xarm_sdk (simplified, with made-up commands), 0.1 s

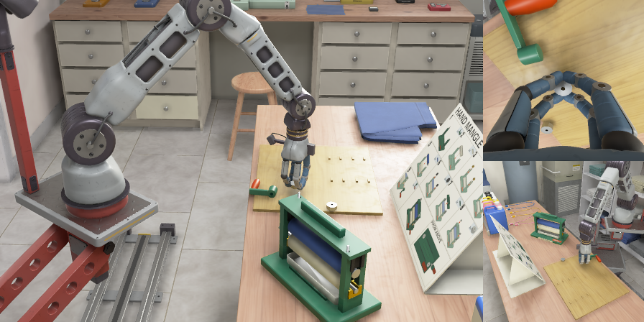R 746 -312 39, 0 0 -100, 98 21 0, 0, tips 19 -7 145, 18 6 145, -18 6 145, -18 -7 145. Base. Camera -551 -1165 947, 68 55 -47, 63 -78 -1
arm.set_servo_cartesian([746.0, -312.2, 39.1, -179.7, 0.0, 102.0])
arm.set_gripper_position(0)
arm.move_thumb(18.9, -6.7, 144.8)
arm.move_index(18.4, 5.9, 144.8)
arm.move_middle(-18.4, 6.4, 144.5)
arm.move_ring(-18.4, -6.8, 145.1)
base.move(0.0, 0.0, 0.0)

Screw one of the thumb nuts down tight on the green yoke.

arm.set_servo_cartesian([730.0, -325.1, 68.1, -179.7, 0.0, 107.0])
arm.move_thumb(18.9, -4.7, 143.8)
arm.move_index(18.4, 1.9, 142.8)
arm.move_middle(-18.4, 2.4, 143.5)
arm.move_ring(-18.4, -1.8, 143.1)
base.move(0.0, 0.1, 0.0)
